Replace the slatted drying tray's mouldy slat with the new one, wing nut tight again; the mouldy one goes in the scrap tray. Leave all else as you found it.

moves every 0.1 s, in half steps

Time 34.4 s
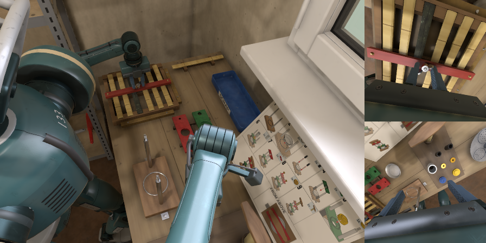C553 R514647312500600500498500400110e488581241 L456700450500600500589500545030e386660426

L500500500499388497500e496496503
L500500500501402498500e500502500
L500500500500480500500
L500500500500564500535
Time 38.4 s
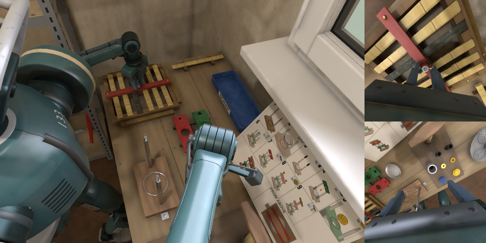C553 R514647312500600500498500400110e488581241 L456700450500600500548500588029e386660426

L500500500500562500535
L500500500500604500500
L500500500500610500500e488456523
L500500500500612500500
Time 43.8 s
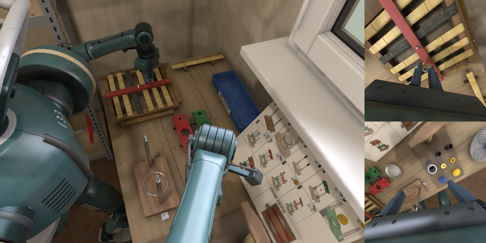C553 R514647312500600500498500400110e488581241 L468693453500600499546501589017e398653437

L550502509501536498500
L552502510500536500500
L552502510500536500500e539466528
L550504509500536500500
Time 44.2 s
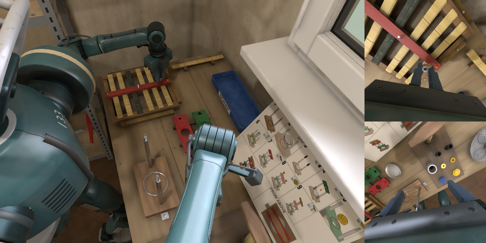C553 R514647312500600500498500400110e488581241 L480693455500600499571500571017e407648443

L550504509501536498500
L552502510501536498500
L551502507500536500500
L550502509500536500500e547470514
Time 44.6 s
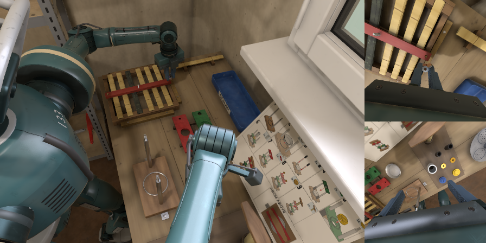C553 R514647312500600500498500400110e488581241 L491694457500600500587500550017e416640448

L550502509501536498500
L551508507499536497500
L545518509500532500500
L532534508500522500500
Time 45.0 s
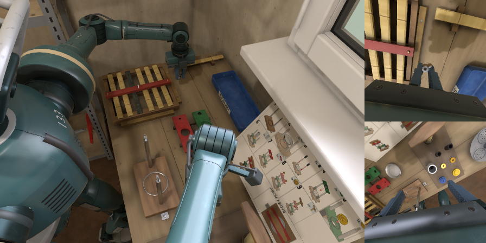C553 R514647312500600500498500400110e488581241 L501696459500600500597500526017e427632451

L518552505501514498500
L507556499
L503548499
L500536500500500500500
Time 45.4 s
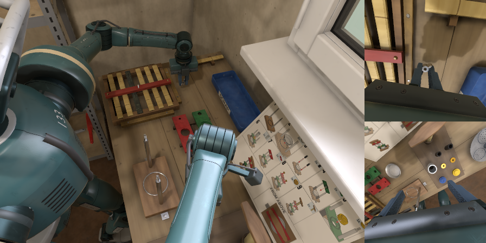C553 R514647312500600500498500400110e488581241 L504706460501600500598499519017e430639449

L500528500
L500520500
L500512500
hold
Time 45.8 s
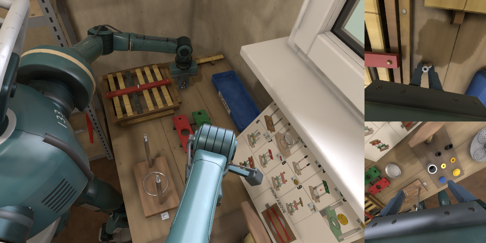C553 R514647312500600500498500400110e488581241 L504711460501600500598499519017e431642448

L498502499500500500524
hold
L500500500
hold
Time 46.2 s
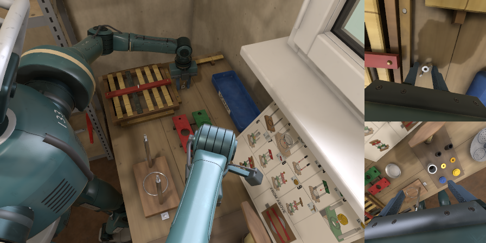C553 R514647312500600500498500400110e488581241 L504712460501600500598499519038e431642448

hold
hold
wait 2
L500480500
L500460500500502500500
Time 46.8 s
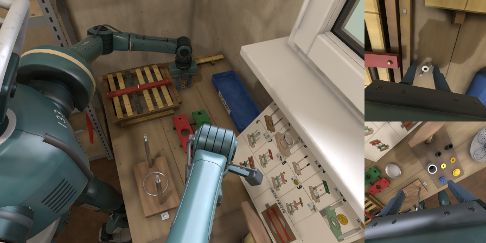C553 R514647312500600500498500400110e488581241 L504710460501600500598499519041e430641448

L500446500500510500500
L498444499499522502500
L498442499499530502500
L492452498499534502500
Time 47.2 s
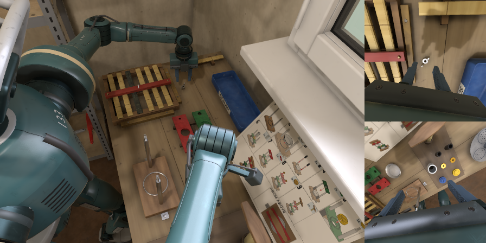C553 R514647312500600500498500400110e488581241 L504698460501600500600499506041e429633450

L484462496500536500500e486468509
L474474493500538500500
L464488492500538500500
L454496493500536500500
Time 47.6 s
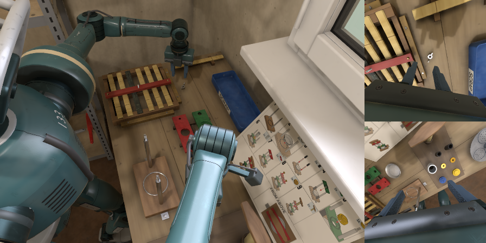C553 R514647312500600500498500400110e488581241 L499692458501600500597499478041e424632451

L449500493500534500500
L447500492502534501500
L447502489501536503500
L448502490499536502500
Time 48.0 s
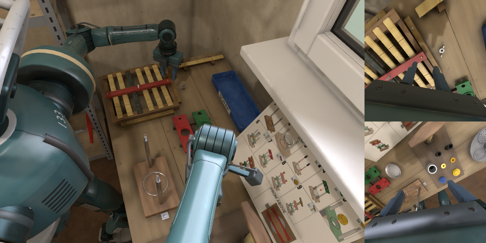C553 R514647312500600500498500400110e488581241 L487692456500600500588500453041e413641447

L448502490500536500500
L446502491500536500500
L448502490500536500500e450508482
L448502490500536500500e451506481
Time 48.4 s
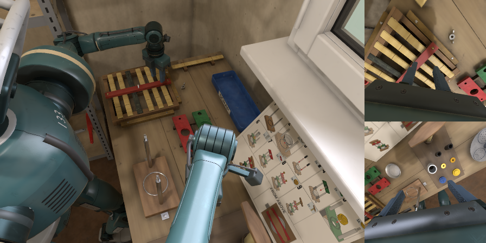C553 R514647312500600500498500400110e488581241 L476693454501600500572499431041e401645443

L448502490501536503500e454518475
L447502489501536503500
L447502489500536500500
L448502490500536500500
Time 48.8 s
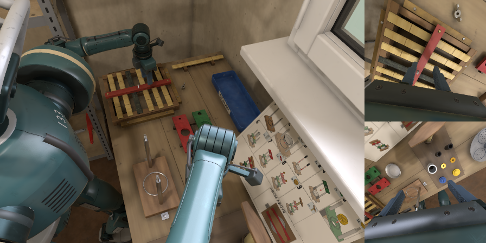C553 R514647312500600500498500400110e488581241 L464693452501600500551500414041e391648437

L456502492499530502500
L465502493499524502500
L477502497500516500500
L486502497500510500500
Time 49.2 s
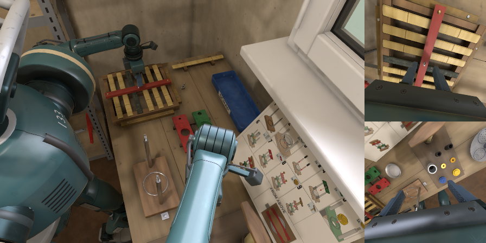C553 R514647312500600500498500400110e488581241 L457693450501600500534500406041e384648433

hold
hold
hold
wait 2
L500514500
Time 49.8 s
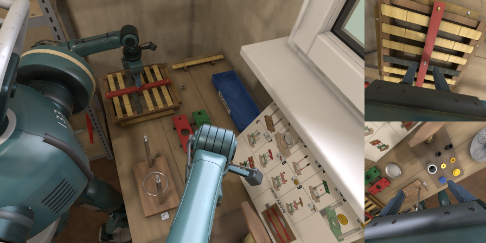C553 R514647312500600500498500400110e488581241 L456693450500600500533500405041e383648432

L500530500
L499536502e502516492
L500534500e505526487
L500530500e505524487
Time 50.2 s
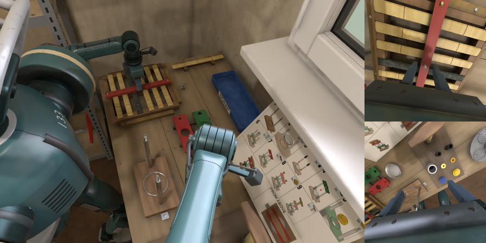C553 R514647312500600500498500400110e488581241 L456700450500600500533500406041e384651431

L500526500e502514492
L500516500e502506496
L500508500
L500504500500500500500
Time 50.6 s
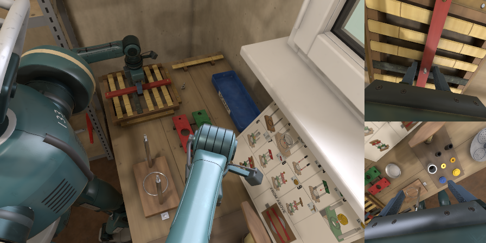C553 R514647312500600500498500400110e488581241 L456704450500600500533500405041e384653429

hold
hold
L500498500500500500460
hold
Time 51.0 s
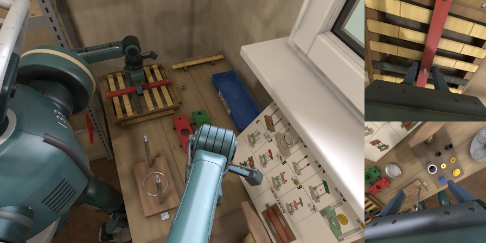C553 R514647312500600500498500400110e488581241 L456704450500600500533500405037e384653429

L500500500
hold
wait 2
L500498500
L500484500
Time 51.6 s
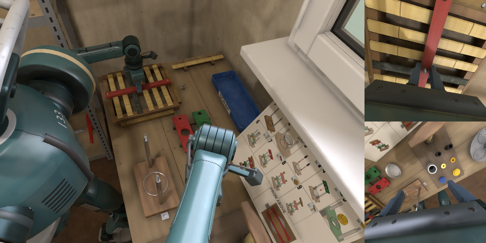C553 R514647312500600500498500400110e488581241 L456704450500600500533500405023e384653429

L500470500
L500460500
L500460500
L504466502499492502500
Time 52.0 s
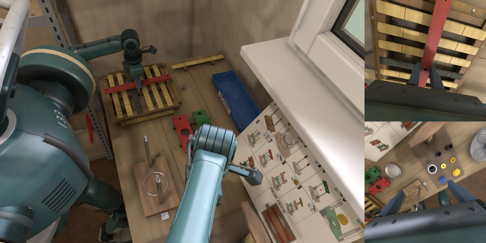C553 R514647312500600500498500400110e488581241 L456697450500600500533500406023e384652431

L510474503500482500500
L515486506500472500500
L515498506500466500500
L518504505500462500500
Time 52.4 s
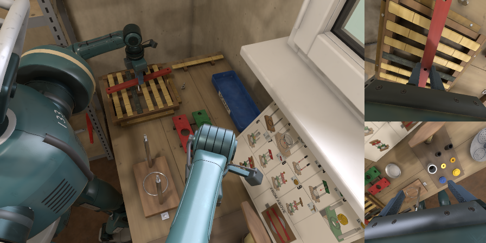C553 R514647312500600500498500400110e488581241 L458693451500600499547499412023e388653432

L518504505500460500500
L519504506500462500500
L519504508500464500500e519502508
L519504508500462500500e512486516
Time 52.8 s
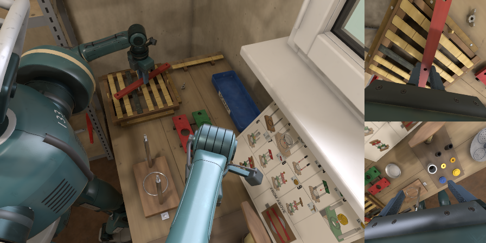C553 R514647312500600500498500400110e488581241 L463694453500600499572500431023e392655433

L518504505501462498500e512484516
L518504505500462500500e515496510
L518504505500462500500e519504506
L519504506500462500500
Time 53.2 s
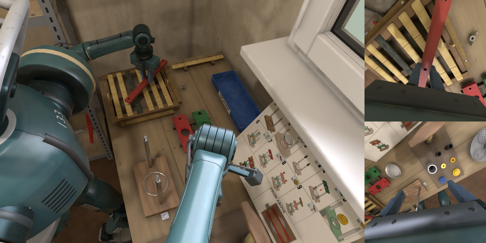C553 R514647312500600500498500400110e488581241 L466695454500600499589500454023e395653436

L518504505500464500500e515494510
L518504505500462500500e512484516
L517504507500462500500e514490512
L518504505501462498500e516502504
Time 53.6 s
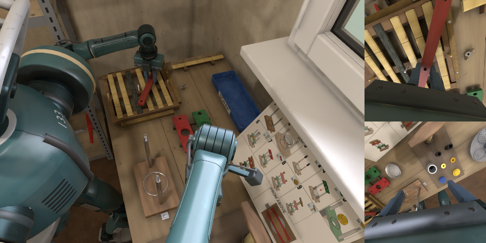C553 R514647312500600500498500400110e488581241 L470696455499600499598500481023e398652438

L518504505501464498500
L516514504500470500500
L512524504500476500500
L505530503
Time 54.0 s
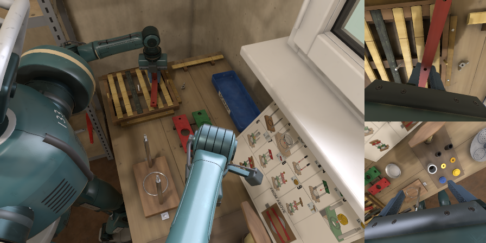C553 R514647312500600500498500400110e488581241 L473698456500600499600500502023e401653439

L500532500500496500500
L500524500
L500512500
L500504500
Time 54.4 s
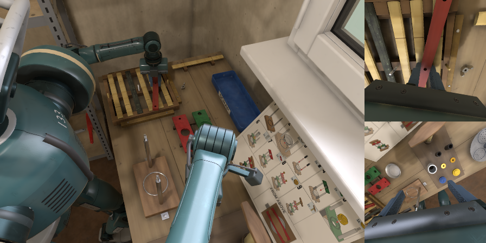C553 R514647312500600500498500400110e488581241 L474704456500600499600500506023e401655438

L500502500500500500514
hold
hold
hold
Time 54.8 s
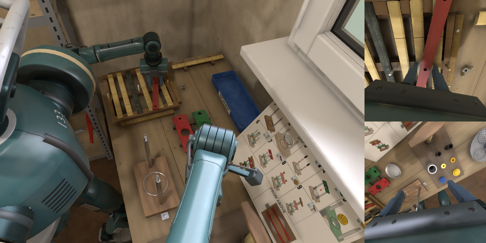C553 R514647312500600500498500400110e488581241 L474705456500600499600500506037e401655438

hold
hold
L500480500
L498460499
L491454500500498500500
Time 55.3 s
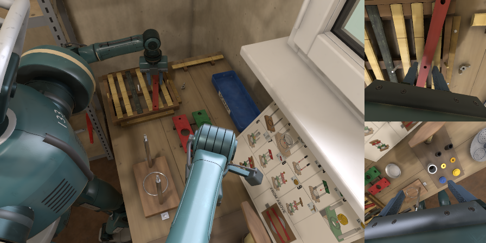C553 R514647312500600500498500400110e488581241 L474700456500600499600500506037e401654438

L478458499500492500495e480484503
L454474498500486500500e460492490
L431490497500480500500e444508470
L418502497500474500500e433518455
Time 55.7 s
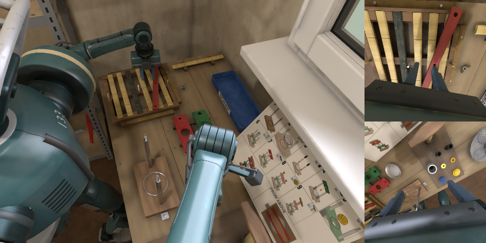C553 R514647312500600500498500400110e488581241 L466694456500600500599500513032e393654435

L418504497500474500500
L431504497499480502500
L452502497499486502500
L473502499500492500500
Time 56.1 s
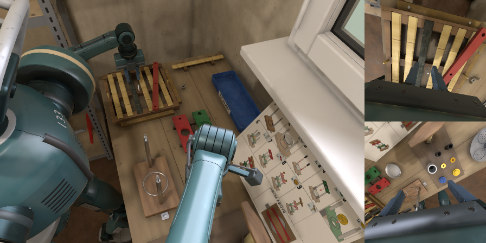C553 R514647312500600500498500400110e488581241 L450695455500600499595500531032e383656426

L487502500502496501500
L494500499
L498500499
hold
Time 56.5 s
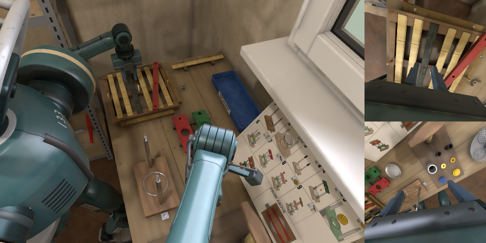C553 R514647312500600500498500400110e488581241 L448695455500600500595500532032e381656425

hold
hold
L502518501498498499500
L501534503
L499538502498500499500
